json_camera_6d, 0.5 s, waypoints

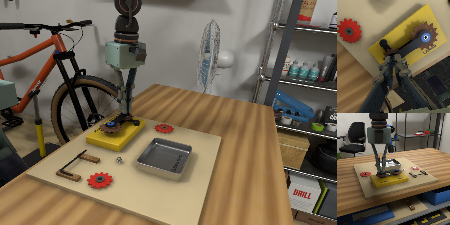R -129 -21 709, -9 91 40, -64 26 -72, 6. Base. Camera 372, 10 -91 -41
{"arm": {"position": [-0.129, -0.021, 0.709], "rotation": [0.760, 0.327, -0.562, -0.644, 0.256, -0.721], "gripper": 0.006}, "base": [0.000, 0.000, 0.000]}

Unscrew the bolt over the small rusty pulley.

{"arm": {"position": [-0.129, -0.020, 0.709], "rotation": [0.995, 0.069, 0.075, 0.040, 0.408, -0.912], "gripper": 0.000}, "base": [0.000, 0.000, 0.000]}
